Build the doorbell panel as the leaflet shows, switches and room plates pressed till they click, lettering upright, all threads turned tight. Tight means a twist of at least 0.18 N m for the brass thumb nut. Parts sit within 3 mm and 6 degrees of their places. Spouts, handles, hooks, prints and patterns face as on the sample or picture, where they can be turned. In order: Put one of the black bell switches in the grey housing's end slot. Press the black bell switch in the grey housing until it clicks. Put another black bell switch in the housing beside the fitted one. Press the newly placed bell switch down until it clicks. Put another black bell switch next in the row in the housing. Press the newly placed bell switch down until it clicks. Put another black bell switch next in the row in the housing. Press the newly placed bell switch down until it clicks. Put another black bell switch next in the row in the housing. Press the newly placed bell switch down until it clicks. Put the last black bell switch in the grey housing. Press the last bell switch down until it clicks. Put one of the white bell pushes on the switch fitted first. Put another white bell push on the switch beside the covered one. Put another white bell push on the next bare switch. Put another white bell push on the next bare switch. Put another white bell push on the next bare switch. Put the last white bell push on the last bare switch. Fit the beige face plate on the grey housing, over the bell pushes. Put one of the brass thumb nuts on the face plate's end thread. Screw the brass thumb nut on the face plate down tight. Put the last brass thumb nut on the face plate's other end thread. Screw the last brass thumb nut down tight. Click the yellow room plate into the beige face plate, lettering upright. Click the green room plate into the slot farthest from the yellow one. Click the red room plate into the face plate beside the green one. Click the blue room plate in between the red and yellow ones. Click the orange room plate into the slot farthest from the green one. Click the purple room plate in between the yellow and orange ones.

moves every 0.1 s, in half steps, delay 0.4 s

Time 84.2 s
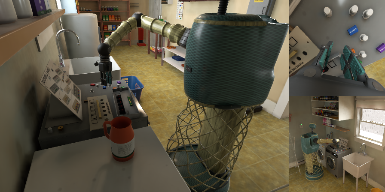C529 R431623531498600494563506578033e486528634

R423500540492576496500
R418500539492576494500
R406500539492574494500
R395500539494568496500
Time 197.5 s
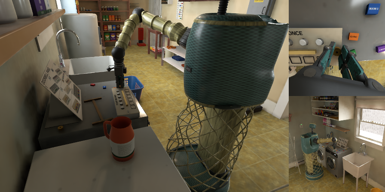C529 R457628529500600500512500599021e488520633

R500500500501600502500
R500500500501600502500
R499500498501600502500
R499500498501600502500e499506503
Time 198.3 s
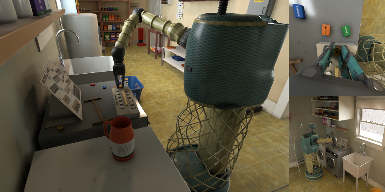C529 R457628529501600500600499493021e488519632

R499500498501600502500
R499500498501600502500
R501500497501598502500e500502500
R502500499501598502500
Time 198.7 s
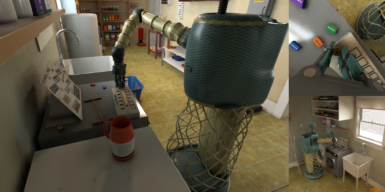C529 R457628529501600500568499426021e488520633

R502500499501600502500
R500498500500600500500
R499498498500600500500e501500502
R499498498501600502500
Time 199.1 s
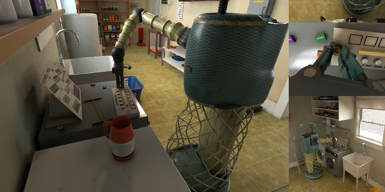C529 R457628529500600500499500400021e488519633

R502498499501600502500
R502498499501600502500
R502498499501596502500e501504502
R499498498501562502500
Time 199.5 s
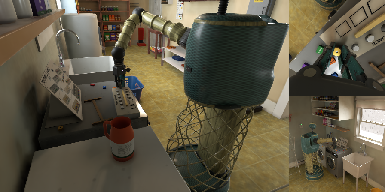C529 R457628529500600500430500428021e488519633

hold
R499498498501504502500
hold
hold
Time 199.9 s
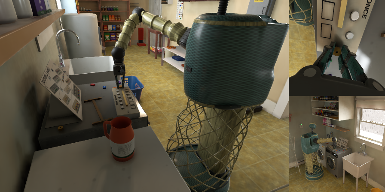C529 R457628529501600500400500495021e488519633

R502498499501500502512
hold
hold
hold
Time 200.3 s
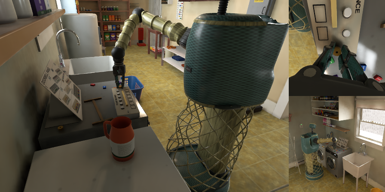C529 R457628529501600500400501505021e488519633

R499500498500494500500
R499500498500462500500
R500500500499424498500
R502500499499404498500
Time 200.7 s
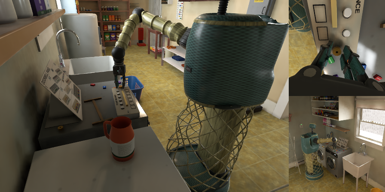C529 R457628529500600500400500505033e488519633

R502500499500400500500
R500500500500400500500e501504502
R500498500500400500500
R500498500500398500500
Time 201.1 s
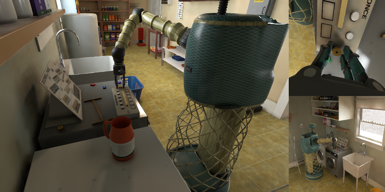C529 R457628529500600500403500476033e488519633

R501498497502398499500e498502501
R501500497502402499500
R500500500499402498500
R500500500499400498500
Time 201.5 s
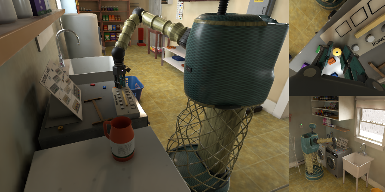C529 R457628529500600500446500416033e488519633

R502500499500402500500
R501498497500400500500e500502500
R499498498500400500500
R500500500499400498500
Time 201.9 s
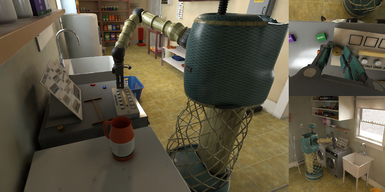C529 R457628529500600500528500404033e488519633

R500500500501400497500
R502500499502402499500e498506501
R501498497500400500500
R500500500499400498500
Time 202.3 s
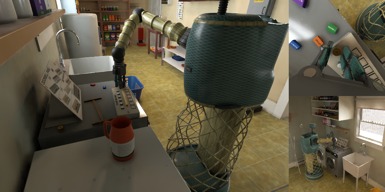C529 R457628529500600500581500442033e488519633

R500500500500400500500
R501500497500400500500
R501498497500400500500
R500498500499400498500e500506500
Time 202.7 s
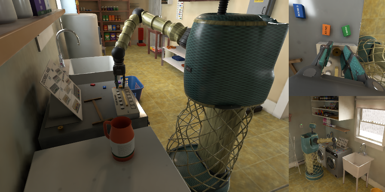C529 R457628529500600500599500513033e488520633

R500500500501400497500
R500500500502400499500
R501500497500400500500
R501498497500422500500e501506504
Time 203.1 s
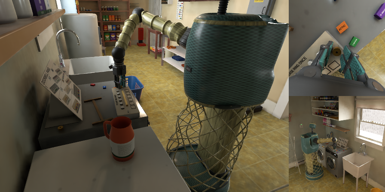C529 R457628529500600500555500584033e488520633

R500498500500464500500
hold
hold
hold
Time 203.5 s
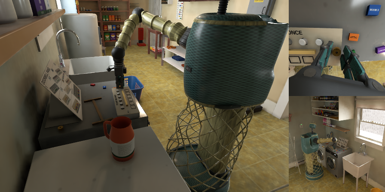C529 R457628529500600500484500599033e488520633

R502500499500500500484
hold
hold
hold
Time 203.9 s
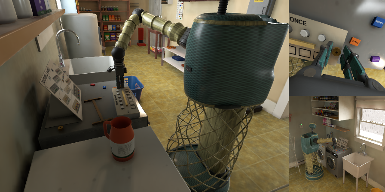C529 R457628529500600500475500597033e488520633

R501500497500524500500
R501500497500564500495
R500500500500590500500
R500500500501598502500
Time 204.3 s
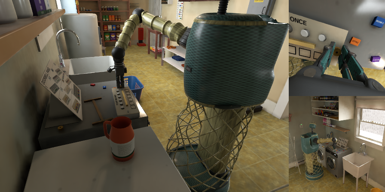C529 R457628529500600500475500597021e488520633

R500500500501600502500
R500500500501600502500
R500500500501598502500e501504502
R500500500501600502500
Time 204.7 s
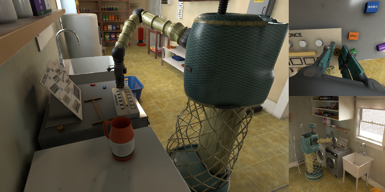C529 R457628529500600500516500599021e488520633

R500500500501600502500
R501500497501600502500
R501500497501600502500
R499500498501600502500e501504502
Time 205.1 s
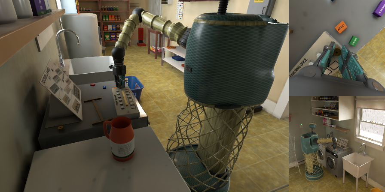C529 R457628529500600500585500553021e488520633

R500500500501600502500
R500500500501600502500
R500500500501600502500
R499500498501600504500
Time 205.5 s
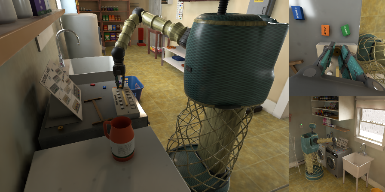C529 R457628529501600500599499490021e488519633

R499500498501600504500e497504499
R500500500501600502500
R500500500501600502500
R502500499503600501500
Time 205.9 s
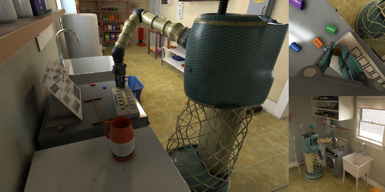C529 R457629529501600499565499424021e488519633

R502500499503600501500
R502500499501600502500
R502500499501600502500e499502498
R500500500501600502500
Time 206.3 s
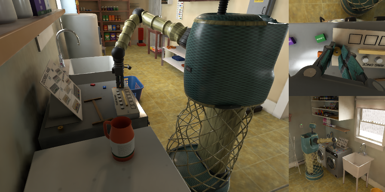C529 R457629529500600499495499400021e488520633

R499500498500600500500
R499500498500600500500
R501500497501592502500e498504501
R502500499501554502500
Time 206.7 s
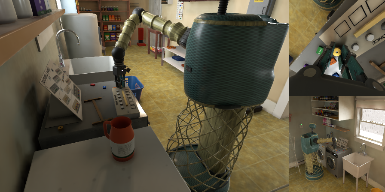C529 R457629529500600500421500438021e488519633

R500500500500518500500
hold
hold
hold
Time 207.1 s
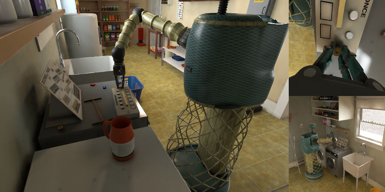C529 R457629529500600500400500497021e488519633

R500500500500500500512
hold
hold
R501498497
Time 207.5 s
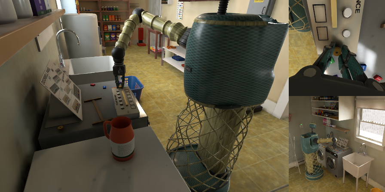C529 R457629529500600500400500505021e488520633

hold
R501498497500472500500
R500500500500432500500
R500500500500408500500
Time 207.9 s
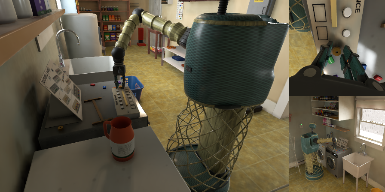C529 R457629530500600500400500505033e488520633

R502500499500402500500
R502498499500400500500e502500499
R500498500502400499500
R500500500501400497500e498504501
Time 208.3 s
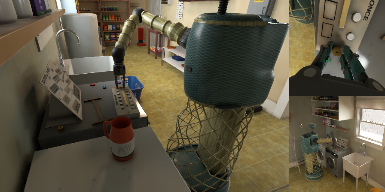C529 R457629529500600500404500472033e488519633

R501500497499400498500
R501500497500402500500
R500498500500400500500
R500498500499400498500e503502501
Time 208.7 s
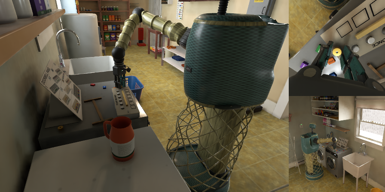C529 R457628529500600500450500414033e488519633

R500500500499400498500
R500500500500400500500
R499498498500400500500e497504499
R501500497500400500500
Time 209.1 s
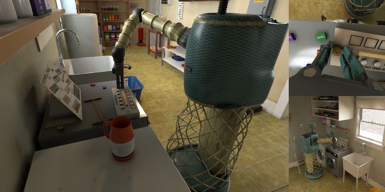C529 R457628529500600500531500405033e488519633

R502500499500400500500
R502500499500400500500
R499498498502402499500e498504501
R499498498502402499500
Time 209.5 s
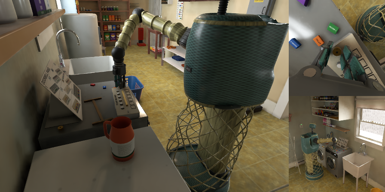C529 R457628529500600500584500445033e488520633

R502500499499402498500
R502500499499402498500
R500500500500400500500
R499500498500398500500
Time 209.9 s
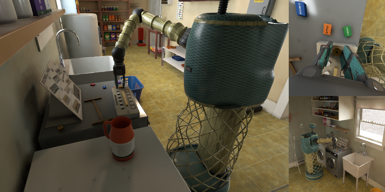C529 R457628529500600500598500518033e488520633

R501500497502400499500e501500502
R502498499502402499500
R500498500501402497500
R500498500499414498500
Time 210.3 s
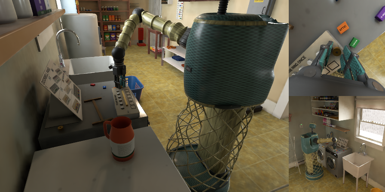C529 R457629529500600500559500580033e488520633

R499500498500448500500
hold
R502500499
hold
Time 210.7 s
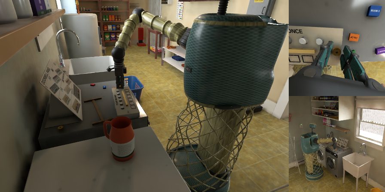C529 R457628529500600500489500599033e488519633

R502500499500500500484
hold
hold
hold
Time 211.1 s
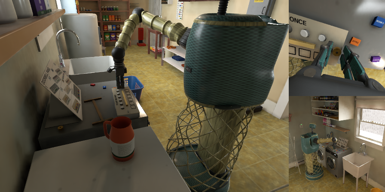C529 R457629529500600500475500597033e488519633

R500500500500514500500
R500500500500552500493e498508501
R499500498500584500504
R499500498500598500500
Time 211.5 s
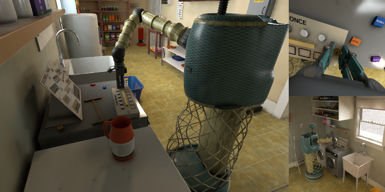C529 R457629529500600500475500597022e488519633

R500500500501598502500
R500500500501600502500
R500500500501600502500e501504502
R500500500501600502500
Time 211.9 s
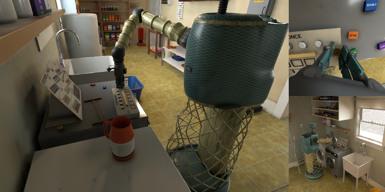C529 R457629529500600500519500598022e488520633

R500500500501598502500
R501500497501600502500
R501500497501602504500
R500500500501600504500e501504502
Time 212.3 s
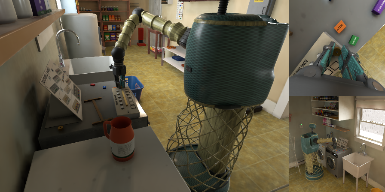C529 R457629529501600500587499550022e488520633

R500500500501598502500
R500500500501600502500
R499500498501600502500
R499500498501600504500
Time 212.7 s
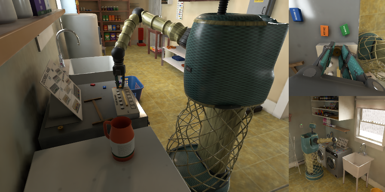C529 R457629529501600500599499486022e488519632

R500500500501600504500e499504498
R502498499503600501500
R502498499502600499500
R500500500500496500500
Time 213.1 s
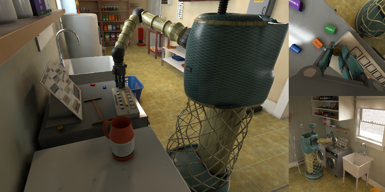C529 R457629529501600499555499416022e488519633

hold
hold
R500500500500496500504
hold
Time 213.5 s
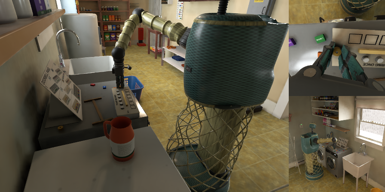C529 R457629529500600499501499400022e488520633

R501500497500500500490
R501502497
R502504499
R500504500500508500500
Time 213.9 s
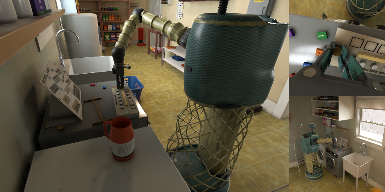C529 R457629529500600499522499402021e488519633

R500506500500516500500
R500506500500524500500
R500500500500494500500
hold
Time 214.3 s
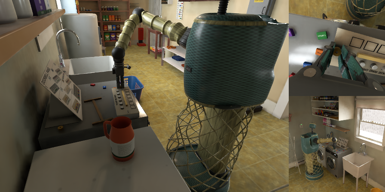C529 R457629529500600499522499402021e488519633

hold
hold
hold
R501500497500504500500
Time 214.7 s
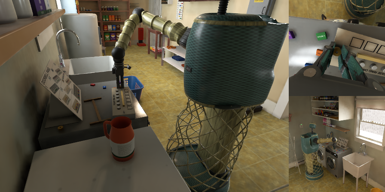C529 R457629529500600499519499402021e488519633

R502502499500506500500
R500502500500508500500
R500502500500508500500
hold
hold
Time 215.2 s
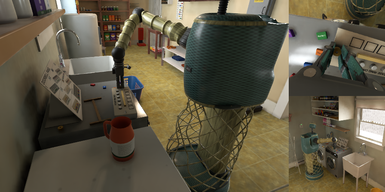C529 R457629529500600499519499402020e488519633

hold
hold
hold
R500502500500500500512
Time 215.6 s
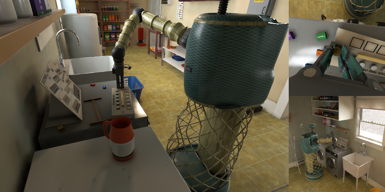C529 R457629529500600499516499401020e488519633

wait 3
R501490497
R501474497
R493460485
R481452462
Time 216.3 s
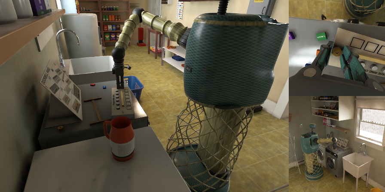C529 R457629530500600499516499401033e488519633

R471460430502500499500
R464480404
R464496390504502501500e424470384
R469500386
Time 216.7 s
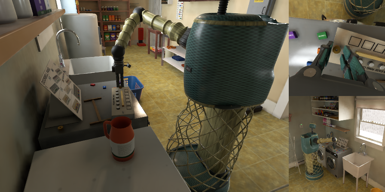C529 R457624529500600499515499401033e489517633

R473502385503500501500
R477502385503500501500
R479500385503500501500
R479500385504500501500
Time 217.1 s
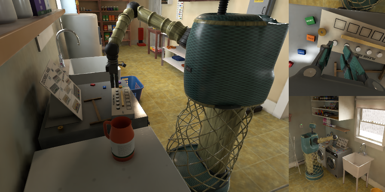C529 R449619510500600501515501401033e476509613

R477500385504500501500
R476500388503500501500e471508387
R474500389503500503500e476512388
R471500387505502503500e479518385
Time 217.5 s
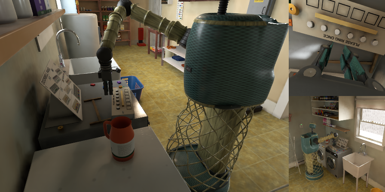C529 R443619482500600505515505401033e461505578

R468500389504502501500e486518387
R463500392503500501500e492520391
R454500397503500503500e495526394
R443500403505500503500
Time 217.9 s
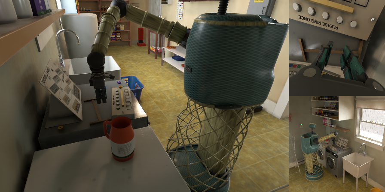C529 R438619457499600509514509401033e456507552

R429502412
R412502426503500501500
R400502451503502503500
R395504474503500503500
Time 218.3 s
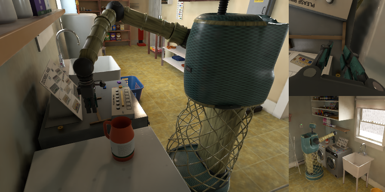C529 R430619436499599512514512402033e455511534

R400516491503500503500
R412534508
R438544516
R468542517
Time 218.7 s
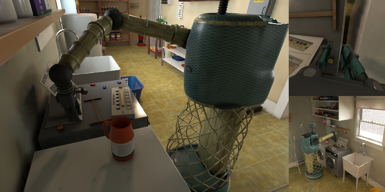C529 R412619420500599516513516402033e455521514

R490532514
R499520509
R499508504
hold
